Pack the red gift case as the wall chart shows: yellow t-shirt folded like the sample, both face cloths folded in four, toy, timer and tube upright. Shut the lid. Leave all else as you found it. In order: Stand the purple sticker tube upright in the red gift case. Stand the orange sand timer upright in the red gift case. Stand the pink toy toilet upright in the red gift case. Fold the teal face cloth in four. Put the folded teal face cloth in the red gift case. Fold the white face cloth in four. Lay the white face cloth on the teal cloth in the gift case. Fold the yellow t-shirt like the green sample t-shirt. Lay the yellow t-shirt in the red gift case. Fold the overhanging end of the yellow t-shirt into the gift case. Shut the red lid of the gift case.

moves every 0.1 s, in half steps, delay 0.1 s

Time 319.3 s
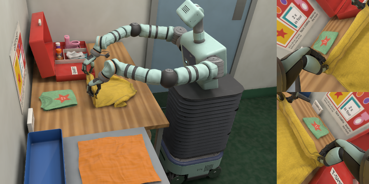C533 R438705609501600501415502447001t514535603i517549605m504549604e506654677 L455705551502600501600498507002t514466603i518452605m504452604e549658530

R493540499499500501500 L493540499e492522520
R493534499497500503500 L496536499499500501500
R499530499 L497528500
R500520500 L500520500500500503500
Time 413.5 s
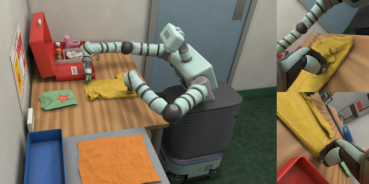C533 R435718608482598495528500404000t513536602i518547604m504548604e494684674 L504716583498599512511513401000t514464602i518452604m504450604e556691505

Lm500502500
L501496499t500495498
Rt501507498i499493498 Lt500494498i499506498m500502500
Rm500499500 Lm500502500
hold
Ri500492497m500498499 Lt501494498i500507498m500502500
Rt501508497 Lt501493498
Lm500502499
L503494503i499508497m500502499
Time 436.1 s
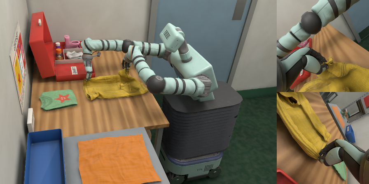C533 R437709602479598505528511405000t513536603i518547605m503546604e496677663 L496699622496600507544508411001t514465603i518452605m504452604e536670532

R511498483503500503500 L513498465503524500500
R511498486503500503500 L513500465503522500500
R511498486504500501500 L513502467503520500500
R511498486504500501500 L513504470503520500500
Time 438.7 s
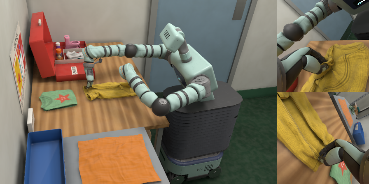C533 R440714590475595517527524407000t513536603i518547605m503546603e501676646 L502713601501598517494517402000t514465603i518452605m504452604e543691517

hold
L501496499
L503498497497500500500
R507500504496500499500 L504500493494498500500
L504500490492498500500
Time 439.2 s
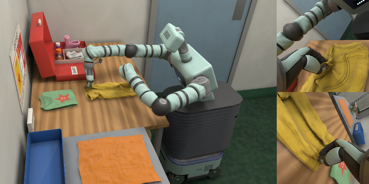C533 R440714590475596516528522407000t513536603i518547605m503546603e500677647 L502713600501599516494516401000t514465603i518452605m504452604e544690517

R509500506496500499500 L504498493490498501500
R509500506493500499500 L504498493490496501500
R509500503493500499500 L504498493492496500500
R507500501493500499500 L504498493492498500500
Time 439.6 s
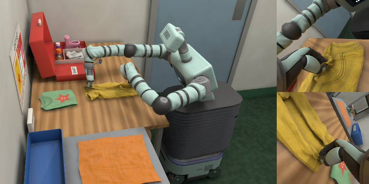C533 R441715590477596512528518406000t513536603i518547605m503546603e499678650 L503713598500600509497509400000t514465603i518452605m504452604e544688516

R508500500493500499500t501504498i499494498m500499500 L506498494489498500500t500494498i499505498
R506498500491500497500t500497501i500500499m500502501 L504496496489496500500t500495498m500502499
R506496500491500497500t500493502i500503501m500504502 L503496497492496500500t499498499i499503499m500501500
R508498497493500499500t500491502i500505501m500505502 L503496497492498500500t499504501i500499500m500498501
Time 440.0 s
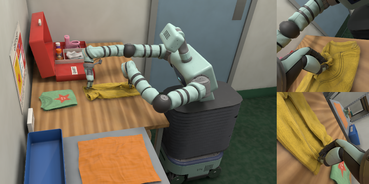C533 R441715588478597506528512405001t513534603i518547605m503548604e498679652 L503713596500600501499501400001t514466603i517452605m504452604e544685516

R508498497493500499500i500505501m500504501 L504496496489498500500t499509501i500495500m500494501
R508498497491500497500 L504498496489496500500m499495501
R508496497491500497500t500497500i500502500m500502500 L504496496489496500500t499508501i500493500m500494500
R507496496493500499500i500502500m500502500 L504498493489498500500t500504501i500496501m500497500
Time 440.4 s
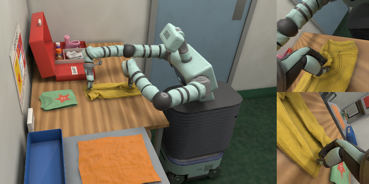C533 R441715587480598501528506404013t512527604i518552606m503552605e497681654 L504713595500600493501493400015t513474604i517447605m503447605e544681517

R507498496493500499500t500498500i500502500m500502500 L504498490489498500500t500505501i500495501m500496500
R508498497491500497500t500498500i500502500m500502500 L506496489489496500500t500503500i500498500
R507496499493500499500i500502500m500502500 L506496489489496500500t500504500i500496500m500496500
R506496497493500499500t500498500i500502500m500502500 L506496486489498500500t500501500i500499500m500499500
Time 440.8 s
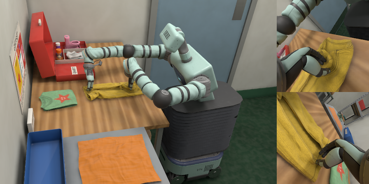C533 R442715585481598495528501404017t512525604i518554606m503554605e497682655 L504713592500599484504484401023t512479605i517443605m503443605e544678518

R507496496 L506498483492498500500t500503500i500496500m500497500
R508496494496500499500t500498500i500502500m500501500 L507498482493496499500i500498500
R507494496496500499500i500501500m500501500e504498493 L507496482493496499500t500504500i500496500m500496500
R507492499496500499500i500501500m500501500e506496494 L506496483494498500500t500502500i500499500m500499500
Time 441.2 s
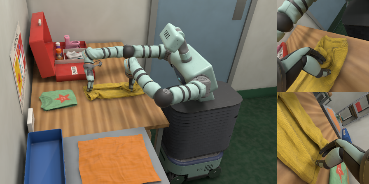C533 R442715584483598492528497404021t512523604i518556606m503556605e497682655 L506713588501598478506478403029t512481605i518440605m503439605e546676516

R507488501494500500500 L506494486496496501500t500504500i500497500m500497500
R506488503494500500500t501499500i500501500m500501500 L506492489t500502500
R504486507494500497500 L504492490500494500500t500504500i500496500m500496500
R503482508494500497500 L501490490503494500500t500502500i500498500m500498500
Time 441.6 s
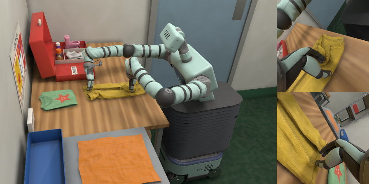C533 R442713584484598488528493404022t513522604i518557606m503557606e496681656 L506712585502597477509477403035t512484605i518437605m503436605e548675514

R504478510t500499500 L501486493503494500500t501504500i500496500m500496500
R504478513496500499500 L503484494503494500500t501502500i500498500m500498500
R503482517496500499500 L503482497506492500500t500505500i500496500m500496500
R502488518496500499500 L500480503507490501500t500502500i500498500m500499500
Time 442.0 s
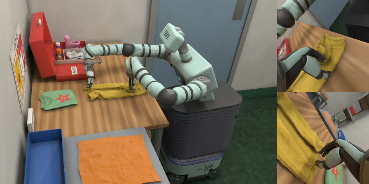C533 R442709586485598485528490405023t513521604i518557606m503557606e496680659 L506710583503598480514480403042t513488605i518433605m503433605e550674512

R500488525494500500500 L497476509511488503500t500506500i500495500m500495500
R500490531494500500500 L496472513511488503500t500502500i500498500m500498500
R497492537496500499500 L493470518511488503500t500506500i500494500m500494500
R496492538496500499500 L492470520511490503500t500502500i500498500m500498500
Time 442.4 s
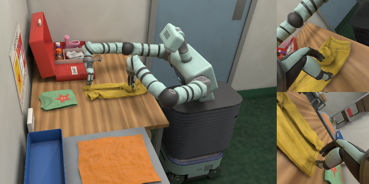C533 R441708592485597481528486405023t513521604i518557606m503557606e494681666 L505704586502599489524488404051t513492605i518429605m503429605e550673512

R496494530 L494474517509492503500t500505500i500495500m500495500
R500496520499500499500 L497482511504494501500i500497500
L500490506
hold
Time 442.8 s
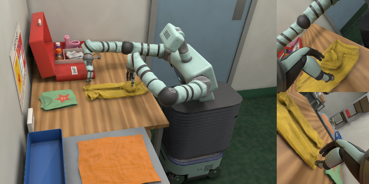C533 R440707596486597480528484405023t513521604i518557606m503557606e494682670 L504701589502600493528493404059t513496605i518425606m503425605e550672513

hold
R503498503m500501500 L499500504501500501500t500502500i500499500m500499500
R500500503i500501500 L494504509t500504500i500496500m500496500
R499502501500500497500 L489508514503500500500t500505500i500495500m500495500
R499504501t500499500 L483512520504500501500t500503500i500497500m500497500
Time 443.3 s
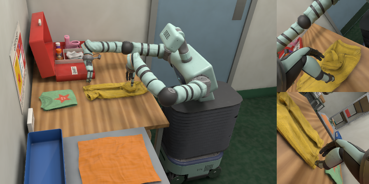C533 R439708596486597480528484405024t513521604i518558606m503558606e494682668 L502702590502600494528494404065t512499605i518422606m503422605e548673514

R499506501501500499500 L480516520506500503500t500505500i500495500m500495500
R499508501501500496500 L485518518
R500508503 L489518514504500501500t500507499i500493499m500493500
R503508503501498499500 L490516513506500503500t500503500i500497500m500496500
